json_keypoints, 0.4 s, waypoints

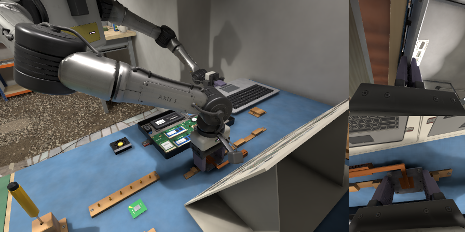R 631 -291 17, 0 0 -100, -66 -75 0, 59. L 639 231 12, 75 -66 0, 0 0 100, 5. Base. Camera 659 -672 406, -26 80 -54, 96 26 -7
{"right": {"points": [630.0, -291.3, 136.9, 656.4, -261.4, 17.1, 604.8, -320.8, 16.7]}, "left": {"points": [548.5, 310.0, 12.4, 639.0, 231.1, 24.4, 638.9, 231.1, -0.2]}, "base": [0.0, 0.0, 0.000]}

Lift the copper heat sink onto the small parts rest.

{"right": {"points": [630.0, -291.2, 136.9, 660.4, -256.8, 17.1, 600.9, -325.3, 16.7]}, "left": {"points": [548.8, 310.0, 12.3, 639.2, 231.0, 22.4, 639.2, 231.1, 2.4]}, "base": [-0.1, 0.1, 0.000]}
